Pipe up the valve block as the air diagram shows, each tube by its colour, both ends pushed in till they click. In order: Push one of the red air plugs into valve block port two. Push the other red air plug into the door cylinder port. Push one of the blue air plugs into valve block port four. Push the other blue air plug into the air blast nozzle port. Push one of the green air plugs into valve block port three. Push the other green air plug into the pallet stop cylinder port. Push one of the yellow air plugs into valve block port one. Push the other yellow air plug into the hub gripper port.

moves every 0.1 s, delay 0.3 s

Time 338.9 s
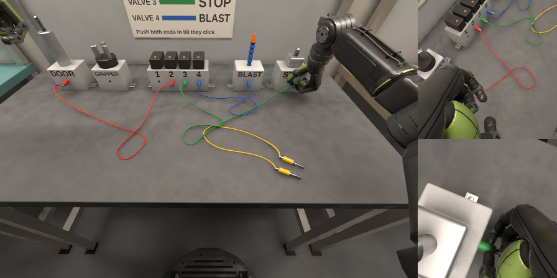C550 R570588392446577534582558499001t514536605i518558607m507545562r490543555l478542550e593552302 L401532329509589454444466424012t517473606i517434608m506457574r490459566l478461559e380523273 E500549

R502501500t504512494i503489494 L507501500500499500500
R502500497t501503499i501497499 L514504499501498499500
R502500497t499498500i499501500 L525508496502498499500
Rt499496501i497503499 L535511493502497498500
Rt499493500i498507500m500500501r500499501l500499501 L544514490502497498500
R502498497t501493501i498508500m500499505r500498504l500498503 L549516489503497498500e493507492
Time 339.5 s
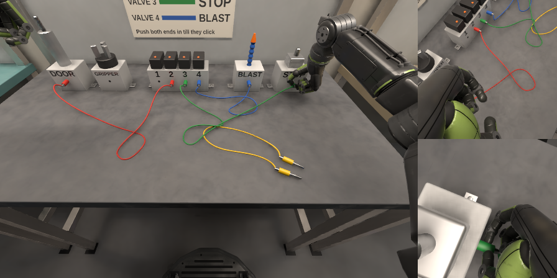C550 R570588391446577534582557499001t515535605i522558608m507545562r490543555l478542550e594553301 L403533329510589455445467423012t517473606i517434608m506457574r490459566l478461559e379524272 E500549

R506491494t503494501i499505501m500498507r500497505l501497504e505494497 L552517489503497498500e495505494
R509484490500499500500t503499501m500498508r500498506l500499504 L552517489503497498500e498504499
R507480481500495498500m500500506l501500503 L552518489503496498500e500503502
R503479471500490495500m500500505l500500502 L552518490503496498500e502501504
R499475460501487493500r500500502 L551518490503497497500e505498508
